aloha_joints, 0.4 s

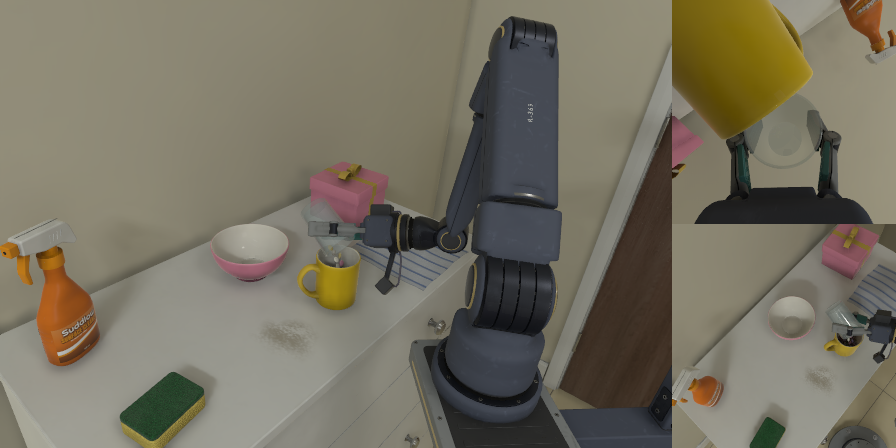R joints 15 42 10 141 105 72 -151, 442 185 131, 36 91 -20, -74 41 54, 59. Camera -309 250 574, 86 -10 -49, -8 -99 6
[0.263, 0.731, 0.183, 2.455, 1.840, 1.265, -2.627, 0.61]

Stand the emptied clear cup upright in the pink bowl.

[0.285, 0.790, 0.181, 2.440, 1.799, 1.334, -2.707, 0.52]
